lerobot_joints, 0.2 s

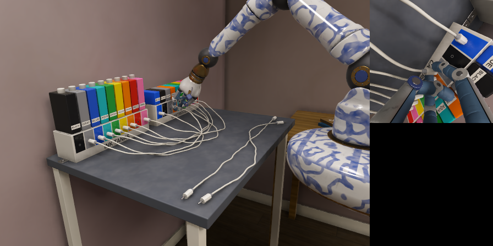R joints 23 45 22 91 -35 14 18, 713 -65 64, 57 2 -82, 82 3 57, 20, tips 0 29 108, 12 3 148, -12 2 148. Torso joints 536. Base. Camera 36 803 352, 57 -76 -31, -81 -59 -4
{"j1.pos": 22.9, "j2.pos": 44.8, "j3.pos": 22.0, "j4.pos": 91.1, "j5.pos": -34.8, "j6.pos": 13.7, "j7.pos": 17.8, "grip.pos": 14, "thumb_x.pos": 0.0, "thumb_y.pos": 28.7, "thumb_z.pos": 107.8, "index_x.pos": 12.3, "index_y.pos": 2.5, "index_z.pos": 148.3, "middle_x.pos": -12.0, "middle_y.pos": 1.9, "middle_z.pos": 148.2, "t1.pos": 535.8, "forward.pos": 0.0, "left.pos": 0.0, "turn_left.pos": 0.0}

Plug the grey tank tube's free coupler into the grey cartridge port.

{"j1.pos": 22.8, "j2.pos": 45.9, "j3.pos": 22.0, "j4.pos": 90.4, "j5.pos": -34.9, "j6.pos": 13.1, "j7.pos": 17.4, "grip.pos": 3, "thumb_x.pos": 0.0, "thumb_y.pos": 29.2, "thumb_z.pos": 108.1, "index_x.pos": 0.4, "index_y.pos": 1.2, "index_z.pos": 143.6, "middle_x.pos": -0.1, "middle_y.pos": 1.0, "middle_z.pos": 143.2, "t1.pos": 535.8, "forward.pos": -0.1, "left.pos": 0.0, "turn_left.pos": 0.0}
